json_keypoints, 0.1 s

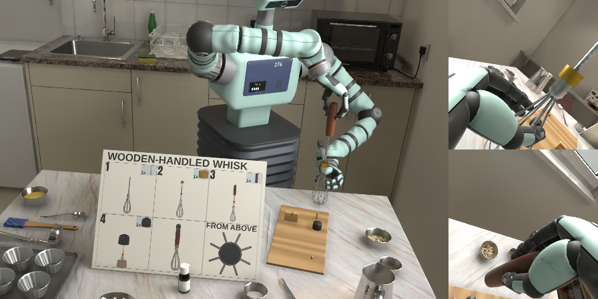R 517 -38 1138, 0 1 -100, 89 46 0, 16, tips 13 22 104, 18 50 105, 3 52 105. L 461 13 882, 34 -94 -5, -94 -34 -5, 22, tips 13 -19 104, 17 -53 105, 3 -56 105. Base. Camera 1472 -874 1582, -81 42 -42, 44 90 5
{"right": {"points": [516.6, -38.4, 1258.4, 500.5, -45.8, 1138.4, 532.5, -29.4, 1138.4], "thumb": [13.2, 22.4, 104.1], "index": [17.6, 49.6, 105.4], "middle": [3.2, 52.2, 104.7]}, "left": {"points": [419.4, 125.7, 887.5, 440.8, 5.9, 880.7, 480.6, 20.4, 882.9], "thumb": [12.5, -19.2, 104.4], "index": [17.1, -52.7, 104.8], "middle": [2.7, -55.7, 104.8]}, "base": [0.0, 0.0, 0.000]}

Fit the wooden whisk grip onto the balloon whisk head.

{"right": {"points": [488.9, -12.4, 1272.0, 478.7, -16.8, 1152.0, 497.8, -8.4, 1151.9], "thumb": [14.4, 33.3, 101.2], "index": [17.0, 41.8, 102.6], "middle": [3.4, 48.8, 103.3]}, "left": {"points": [419.5, 125.9, 887.7, 447.9, 8.7, 881.2, 473.6, 18.0, 882.6], "thumb": [14.4, -33.7, 101.1], "index": [17.2, -44.6, 102.5], "middle": [3.0, -49.7, 102.4]}}
